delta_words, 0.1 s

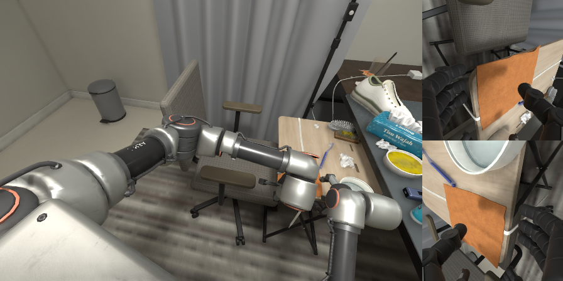R 397 623 362, 5 77 64, -6 64 -76, 71, tips 0 -45 145, 23 43 146, 0 43 146, -23 43 146. L 271 622 399, 22 76 61, 26 -65 72, 70, tips 0 45 145, 23 -43 147, 0 -43 147, -23 -43 146. Base. Head 28 45. Camera 1313, 0 71 71, 100 0 0

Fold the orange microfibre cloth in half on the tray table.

R right 2 down 26 away 6 tipaway 0 open 1t500500500i500500500m500500500r500500500 L down 26 away 4 tipaway 0 open 1t500500500i500499500m500499500r500499500 B500500500 E499500
